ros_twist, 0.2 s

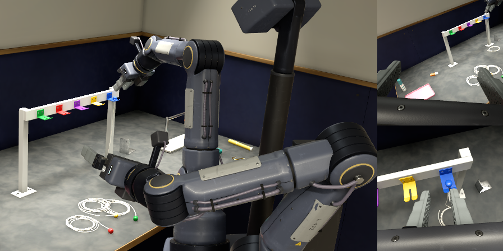R 193 -723 311, 38 -60 -71, -85 -53 -1, 28. L 344 69 378, 25 -96 -7, -90 -21 -37, 110. Camera 532 1136 823, -29 -90 -32, -96 27 10

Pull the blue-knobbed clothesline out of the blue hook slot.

right_twist: {linear: {x: -0.008, y: -0.087, z: -0.025}, angular: {x: 0.18, y: 0.11, z: -0.26}}
right_gripper: {position: 0.028}
left_twist: {linear: {x: 0.000, y: 0.000, z: 0.000}, angular: {x: 0.00, y: 0.00, z: 0.00}}
left_gripper: {position: 0.110}
